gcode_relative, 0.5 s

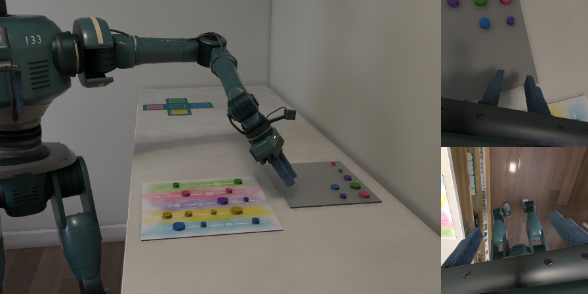R 347 -61 281, 0 0 -100, 0 -100 0, 110. L 439 582 56, 38 43 -82, 75 -66 0, 34. Base. Camera 1334 -53 510, -85 42 -33, 45 90 0

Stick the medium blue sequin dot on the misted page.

T2 G91 G1 X12.7 Y106.9 Z-6.2
